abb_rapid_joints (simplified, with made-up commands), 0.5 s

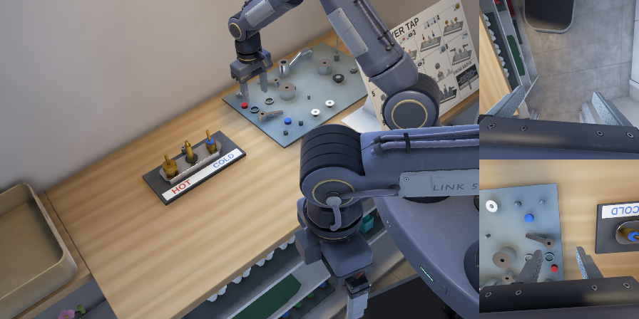R joints 39 25 -28 88 3 51 9, 277 -612 140, 0 0 -100, 96 28 0, 54. L joints -27 17 -3 85 -17 87 27, 427 127 382, 0 0 -100, 0 100 0, 110. Torso joints 570. Base. Camera 591 428 974, -15 -69 -71, -93 35 -14
T_ROB_R: MoveAbsJ [39.2,24.9,-27.9,88.2,3.3,51.2,9.2], v10, fine, tool0;
T_ROB_R: g_MoveTo 54.2;
T_ROB_L: MoveAbsJ [-27.3,17.0,-2.5,84.5,-17.4,87.3,27.0], v10, fine, tool0;
T_ROB_L: g_MoveTo 110.0;
Set_torso [570.1];
Set_base [0.0,0.0,0.0];

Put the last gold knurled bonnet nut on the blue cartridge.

T_ROB_R: MoveAbsJ [57.9,21.1,-24.3,93.5,6.4,47.4,-26.0], v300, fine, tool0;
